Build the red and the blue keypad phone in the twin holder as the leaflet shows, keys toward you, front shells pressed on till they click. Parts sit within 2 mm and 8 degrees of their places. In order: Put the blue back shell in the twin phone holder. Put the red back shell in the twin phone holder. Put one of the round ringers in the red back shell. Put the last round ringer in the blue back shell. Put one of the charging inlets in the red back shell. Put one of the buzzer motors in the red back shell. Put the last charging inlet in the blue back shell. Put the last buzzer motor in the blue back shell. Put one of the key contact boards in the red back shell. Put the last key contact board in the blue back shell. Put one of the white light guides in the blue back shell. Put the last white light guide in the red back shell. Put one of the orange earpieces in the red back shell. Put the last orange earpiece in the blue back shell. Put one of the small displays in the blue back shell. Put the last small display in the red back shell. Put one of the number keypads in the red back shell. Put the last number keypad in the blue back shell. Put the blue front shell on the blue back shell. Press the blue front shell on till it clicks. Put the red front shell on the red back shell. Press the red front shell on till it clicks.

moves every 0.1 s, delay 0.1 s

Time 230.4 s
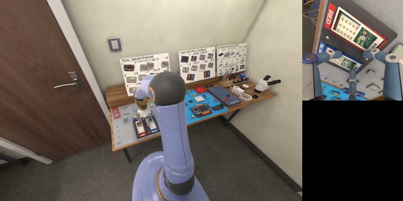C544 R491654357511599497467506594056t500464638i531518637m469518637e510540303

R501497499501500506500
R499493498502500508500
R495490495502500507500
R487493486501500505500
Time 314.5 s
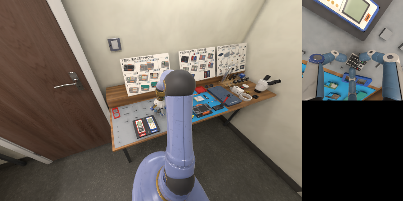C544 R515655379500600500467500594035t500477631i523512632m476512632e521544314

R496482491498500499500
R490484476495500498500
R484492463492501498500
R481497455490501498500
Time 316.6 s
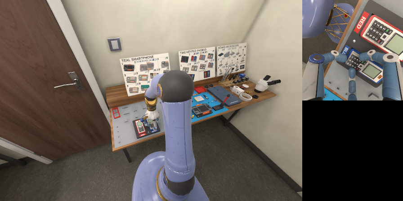C544 R502655347505596473468527591035t500477631i523512632m476512632e516541305

R501500501500500499500
R501500501500500498500
R500500500500500496500
R500500500499500495500
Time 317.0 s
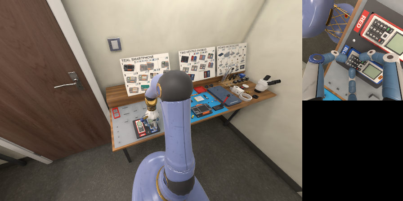C544 R502656347505596473468527591035t500477631i523512632m476512632e516541306

R499500501499499496500
R499500502499499498500
hold
hold
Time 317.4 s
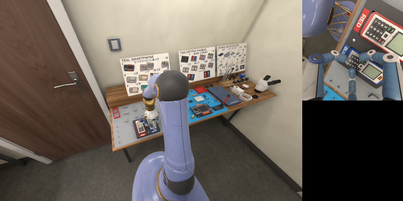C544 R502656347511595472469530590035t500477631i523512632m476512632e514542307

hold
Rt500499500
Rt500496501i499501500m501501500
Rt500493501i503503500m497503500
Rt500493501i504504501m496504501
Ri504504501
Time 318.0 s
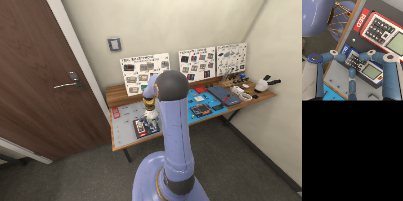C544 R502656347511595472469530590038t500473632i524512632m476513632e514542307

hold
Rm499501500
R500500500i502502501
R500499500501500500500m499501500
R500498500503500501500
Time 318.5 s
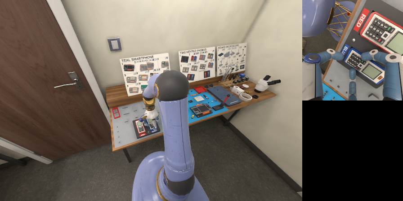C544 R502656347511595472469530590046t500468632i527515632m473516632e514542307

R500497499505500502500
R500496499506500502500i500499500
R500495499507500502500i499499500
R501496499507500503500m500499500
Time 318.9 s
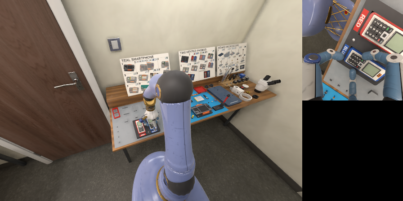C544 R502655347509597478469524592048t500468632i528517633m472516633e515540303

R501496499507500503500
R500495500507500503500
R500495500507500503500
R501496499507500503500
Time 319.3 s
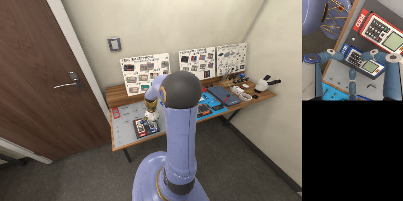C544 R502653347505599488468513594047t500469632i527516633m472516633e518537297

R500496499507500503500
R500496499507500502500
R500497499505500501500
R500498500502500501500
